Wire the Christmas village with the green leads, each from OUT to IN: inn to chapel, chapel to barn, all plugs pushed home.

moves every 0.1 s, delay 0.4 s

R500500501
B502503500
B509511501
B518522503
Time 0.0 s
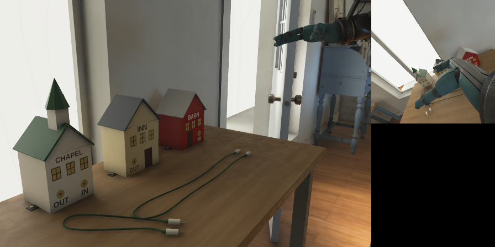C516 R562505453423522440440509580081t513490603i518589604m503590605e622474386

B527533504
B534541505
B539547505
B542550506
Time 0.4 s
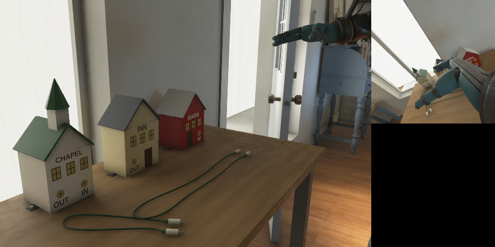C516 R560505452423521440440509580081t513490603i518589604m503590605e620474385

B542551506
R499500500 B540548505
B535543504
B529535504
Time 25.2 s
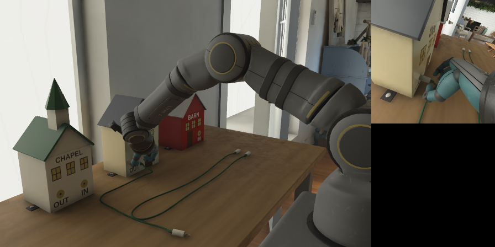C516 R465596479461586533566501575016t514520590i514559591m506537561e520513406

R505496494500473501500
R506496494500473501500
R507497493500473501500
R508497492499472501500
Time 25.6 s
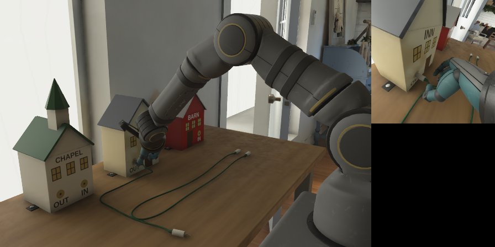C516 R468594476454586524547500588016t514520590i514559591m506536562e524505404

R508497491499472501500
R507495491499472501500
R506494491500472502500
R505493491500472502500
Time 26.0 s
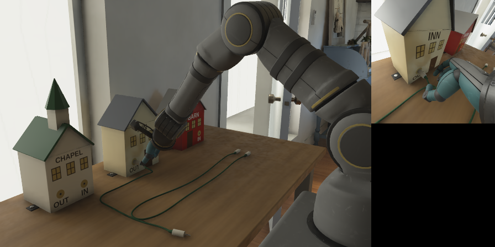C516 R469593474448585511521500598016t514520590i514559591m506536562e527500402

R506493490500472502500
R505492490501472502500
R506492490500472502500
R505493489500472503500
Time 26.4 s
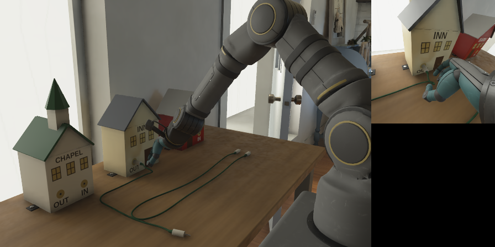C516 R471592471447585494492502600016t514520590i514559591m506536562e540497411

R505493489500472503500
R505494488500472503500
R504494488500472502500
R504495486499472502500
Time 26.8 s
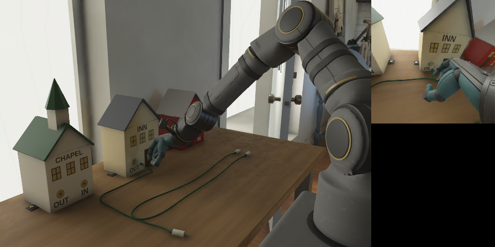C516 R473591466450584479464502593016t514520590i514559591m506536562e556500420

R503496485499472502500
R503497484499472502500
R502497483499472501500
R502498482499473501500
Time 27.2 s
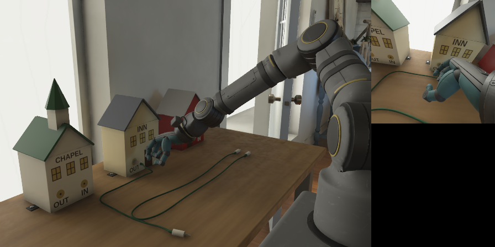C516 R474589462456583465438501578016t514520590i514559591m506536562e570508427

R501498481498473501500
R501498481498473501500
R500499480498472500500
R500499479498472500500
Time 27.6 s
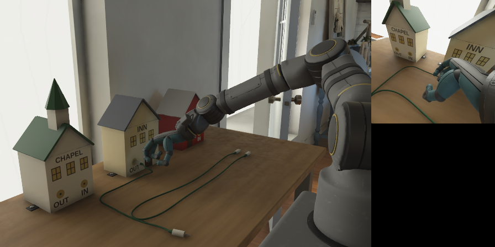C516 R476588457467582453418500557016t514520590i514559591m506536562e575518430

R500500478498472500500
R500499478498473501500
R501500478499473500500
R501500477499473500500
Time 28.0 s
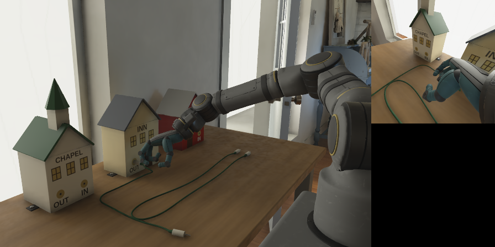C516 R476588450482581444405500531016t514520590i514559591m506536562e574524432

R501501476499472500500
R500501475498472500500
R500502474498472500500
R500502474498472499500
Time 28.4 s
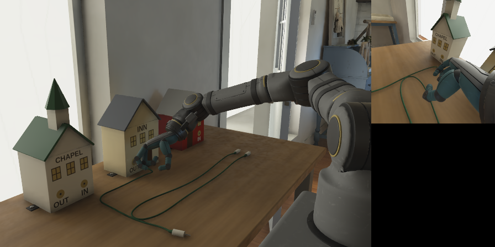C516 R477587444499580440400500502016t514520590i514559591m506536562e568529434

R501502473498473499500
R501503473499473499500
R502503471499473499500
R502504470499472499500
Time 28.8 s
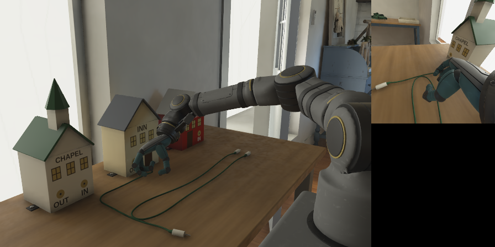C516 R478588436516579441404500473016t514520590i514559591m506536562e560532434

R502505469499472499500
R502506469499472499500
R503508468499473499500
R504509467499473499500
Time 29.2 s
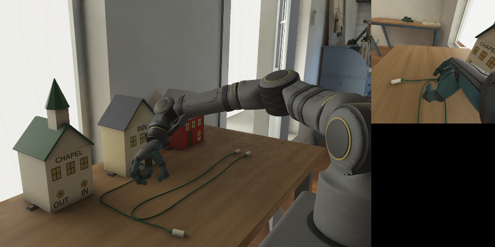C516 R479589428533578447415500447016t514520590i514559591m506536562e551534432

R505512466499473499500
R507515467499473499500
R508517472499476499500e482511491
R509517479499480499500
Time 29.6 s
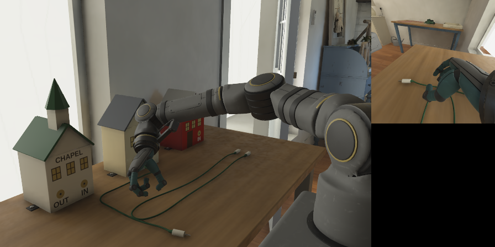C516 R480591419548577458434500425016t514520590i514559591m506536562e543535430

R508514486
R506510492500493499500
R504506496
hold
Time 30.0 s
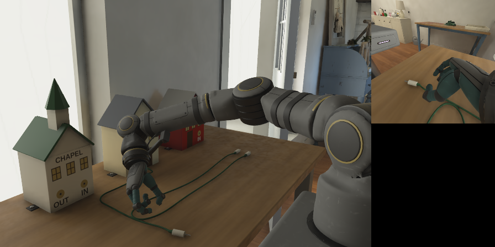C516 R482595409559576472457500410016t514520590i514559591m506536562e536537427

R501501500
hold
hold
hold
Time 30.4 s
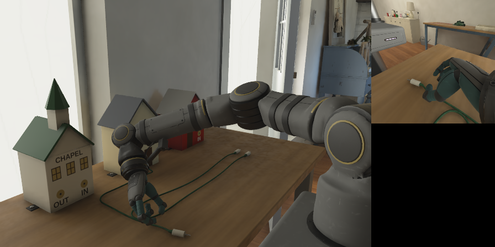C516 R484599407561576477465500406016t514520590i514559591m506536562e534540426

R509504496
R517508492
R523513490500499500500
R524516489
R520516491
R516514493t500502500i500498500
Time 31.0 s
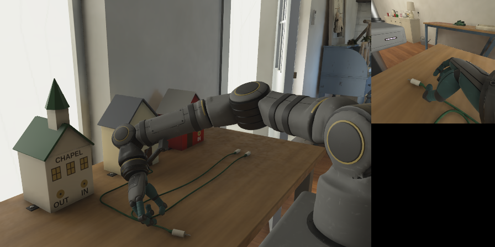C516 R484599407561576477465500406016t514520590i514559591m506536562e534540426

R510511496t501505500i501495500
R506508498
Ri500495500
Ri500496500
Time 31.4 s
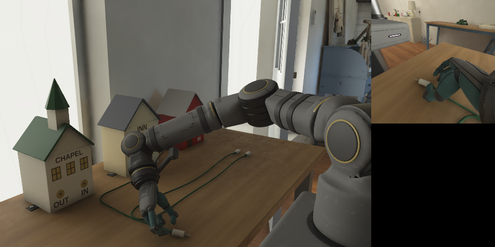C516 R491604403562576478466500406016t514520590i514559591m506536562e540539429

Ri501496500
Rt499496500i500495500
Ri500495500
Ri500495500
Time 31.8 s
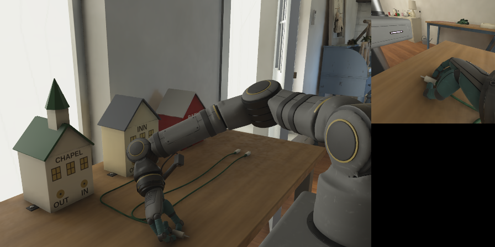C516 R494607402562576478466500406009t515524591i515554591m506536562e542540429

Ri501495500
Ri501495500
Rt500504499i501497498
Rt501511496i502493494m500500498
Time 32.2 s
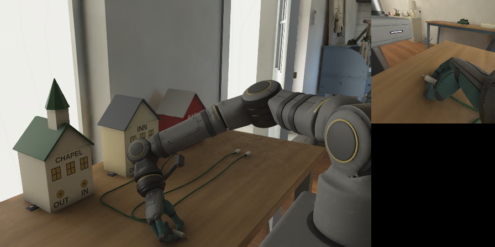C516 R494607402562576478466500406008t514522590i515549592m506536562e542540429

Rt501515494i502489492m500500497
Rt501511495i500490493
Rt502513494i499487491m500500497
Rt502514493i502484488
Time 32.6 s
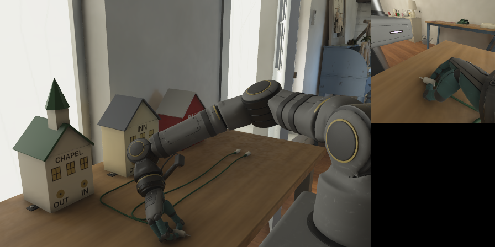C516 R494607402562576478466500406006t514521590i516544592m506536562e542540429

Rm500500497
Rt502510495i503488491
Rt501507496i502490493m500500497
R500497500
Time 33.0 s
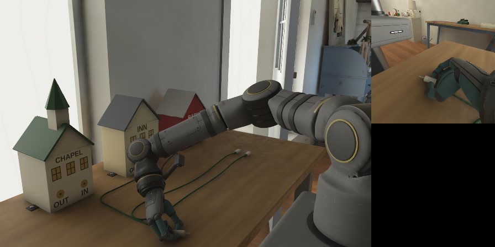C516 R494607402562576478466500406003t514526590i516545592m506536559e542540429

R500493500m500500498
R500486500500503500500
R500481501500508500500
R499478502500515500500t501507496m500501499
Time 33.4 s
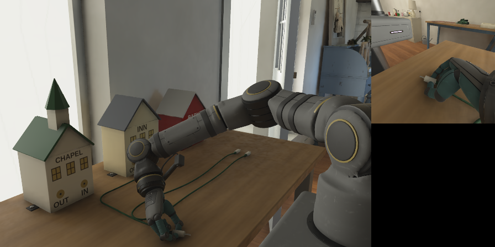C516 R494607402562576478466500406003t514526590i516546592m506537555e542540429

R499477502500521500500e530486509
R498478503500525501500e534486509
R497479503500527501500e536486508
R496480504499527501500e536486506
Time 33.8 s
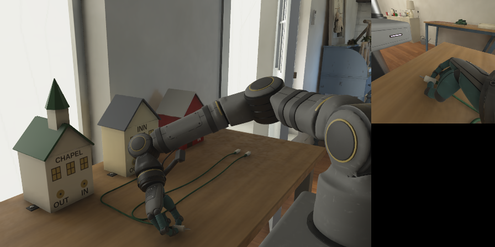C516 R494603402561576475462500407003t514526590i516546592m506537554e543538430

R496480505499527500500e535486504
R495481506499527500500
R494483506500528500500
R493484507500528500500
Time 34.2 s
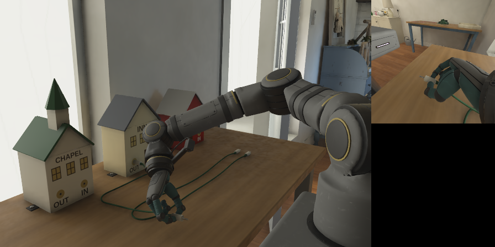C516 R493596403552576461440500420003t515526590i516546592m506538553e552533433

R492485507500528500500
R491487508500527500500
R490489509500527501500
R488492509500527501500
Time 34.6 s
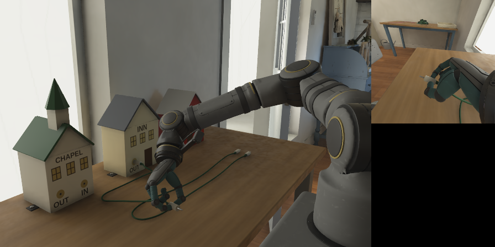C516 R491591404539576448420500440003t515526590i516546592m506538553e563529434

R488493510500528501500
R487495510500528500500
R487497510501528500500
R487498510501527500500
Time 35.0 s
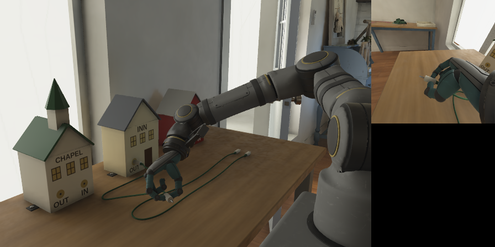C516 R487587406522576439406500466003t515526590i516546592m506538553e571524433

R487499510501527500500
R488500510500527500500
R488500510500528500500
R488501510500528500500
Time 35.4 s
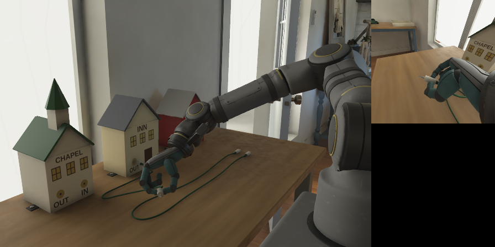C516 R483585409503577436400500495003t515526590i516546592m506538553e577520431

R488502510501528500500
R488503509501527500500
R488503509501527500500
R488503509500527500500
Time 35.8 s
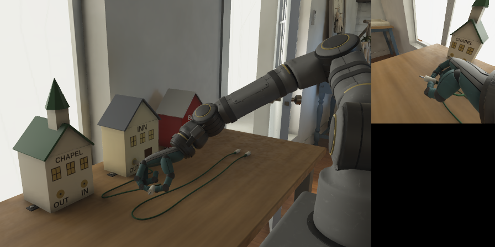C516 R478585412485577438403500523003t515526590i516546592m506538553e580515428

R488504509500528500500
R488504509500528500500
R489505509501528500500
R489505509501527500500
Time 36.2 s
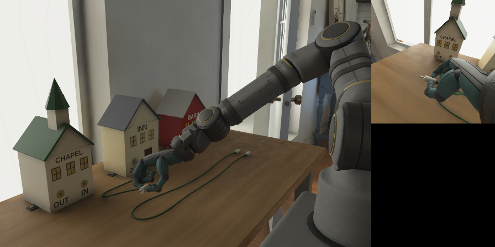C516 R474586415468577445413500550003t515526590i516546592m506538553e578509426

R489506509501527500500
R489507508500527499500t502508496i502488492
R488507508500528499500t502507497i502489493
R488507508501528499500t502510495i502487491
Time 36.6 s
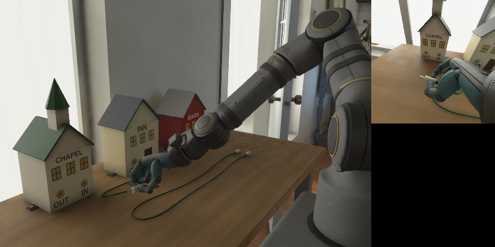C516 R470588418454577456432500573003t515526590i516546592m506538553e572503423

R488507508501528499500t502512493i504485489
R489507508501527500500t501510495i503487491
R488508508500527500500t501508496i503488492
R488508508500527500500i503489492
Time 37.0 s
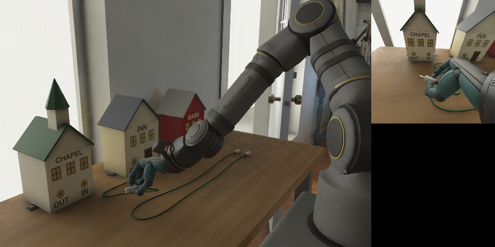C516 R466590421444577471455501589003t515526590i516546592m506538553e562499420

R487508508500528499500t500507497i502489493
R487507508500528499500
R487507508500528499500t501508496i503488492
R486506509500527499500t501507496i502489492
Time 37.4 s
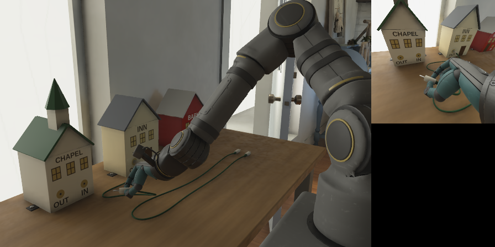C516 R462592424438578489483500598003t516526590i516546591m506538553e551500418

R486506509500527499500e468524496
R485506510500527499500
R485506510500528499500
R484505510500528500500
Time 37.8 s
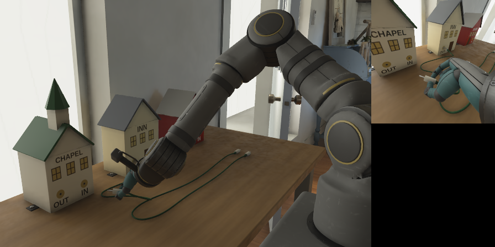C516 R458594427438578507512500599003t515526590i516546592m506538553e540504417

R483505511500527500500
R481505513500521500500
R479505515500515500500
R481505514i502489493
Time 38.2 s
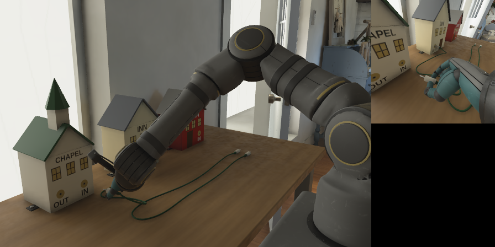C516 R454596431443579525540500592003t515526590i516546591m506538553e531512416

R485503511500504500500
R491501507
R494500504
R497500503
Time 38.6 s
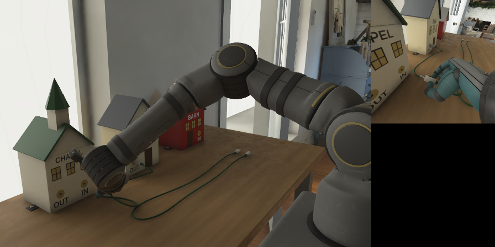C516 R448598435450579536559500581003t515526590i516546591m506538553e522520412

hold
hold
hold
R497500503
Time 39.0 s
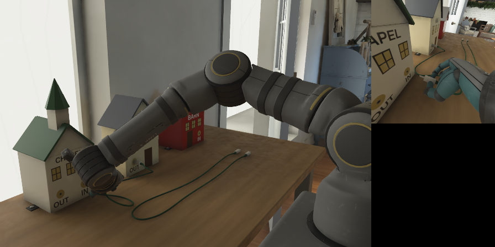C516 R445599437451579538561500579003t515526590i517546592m506538553e519523411

R494500506500499500500
R491501509
R489501510500498500500
R490500510
R490500508
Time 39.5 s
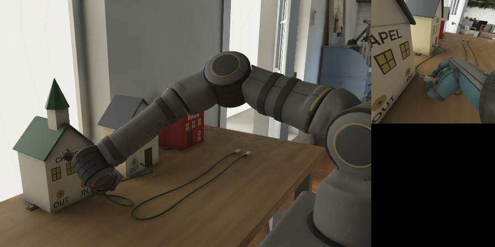C516 R444599438451579538561500579003t515526590i517546592m506538553e519524411

R492500507
R493500505
R494499505
R495499504
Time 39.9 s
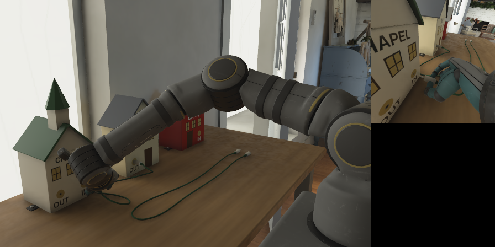C516 R441599441451579537560500580003t515526590i517546592m506538553e518525410

R496499504
R497500503
R498500502
hold
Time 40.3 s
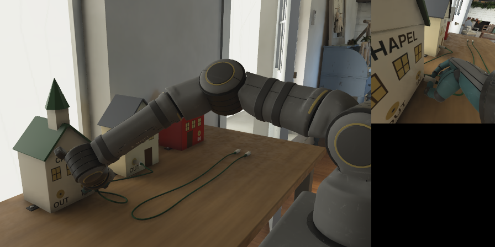C516 R439599442451579537560500580003t515526590i517546592m506538553e517527409

hold
Rt501509495i502487490
Rt501512494i502485488
hold
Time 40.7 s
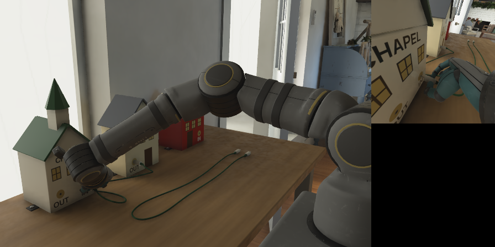C516 R438599443451579537560500580003t515526590i517546592m506538553e516528409

Rt501507497i502489493m500501499
hold
R499499501500501500500
R497498503500503500500
R495498504500505500500
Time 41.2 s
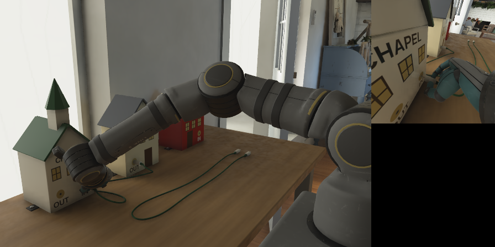C516 R437599443450579537559500580003t515526590i516545591m506538553e516528409

R493498504500507500500t502510495i503487491m500499501
R492499504500507500500t502512494i503485489
R492499504500506500500t503515492i504483487
R491499505t504517491i505482485
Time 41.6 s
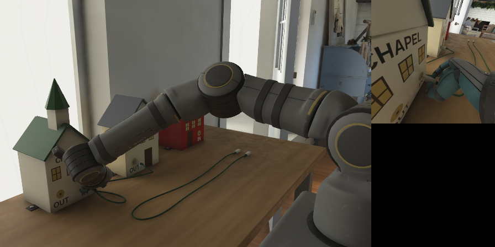C516 R437599443451579537560500580004t514526590i516546591m506539552e516528408

R491499506t504519489i505480482
R491500505i506479482
Rt505519489
Rt505520488i505479483
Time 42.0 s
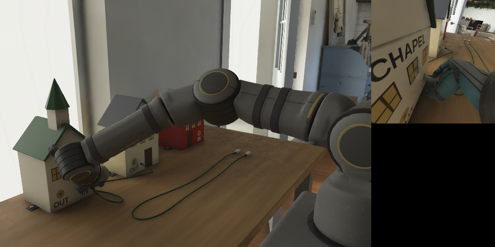C516 R436599444453579540565500576003t513526590i516546591m506538553e513532405

hold
hold
hold
R497500502
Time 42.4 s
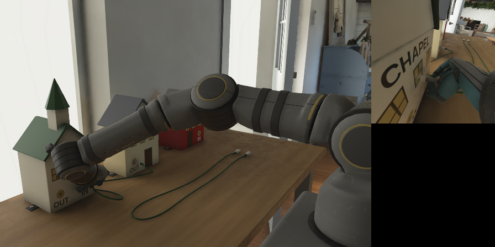C516 R435599445454579541567500574002t512527589i516546591m506538553e512534404

R500500501
R501500500
R501500500t504516492i504483487
Rt501506497i501493496
R499500501t500500499i500501500
R498500502t500499499
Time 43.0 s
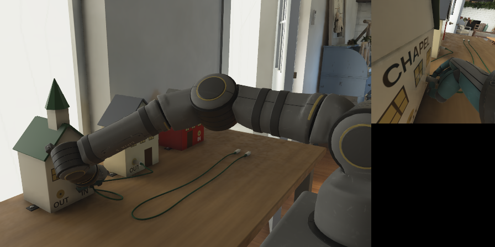C516 R434598445454579541567500575002t512528589i516547592m506538553e512533404

Rt500498500i500501500
Rt500497500i500501500
R500500501t500494500i499507499m500500501
R502498499t501490501i498512499m500499505
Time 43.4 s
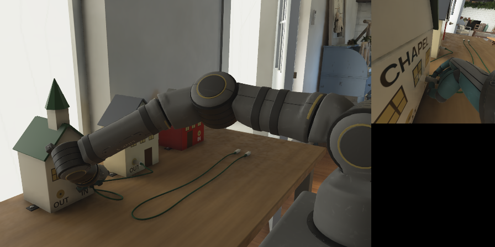C516 R435598444454579541567500575003t512527590i515548592m506538553e512533404

R505496497t502494501i499509500m500500505
R508493495t502499501i499504500m500500505
R511491493m500500505
R517487488t501502500
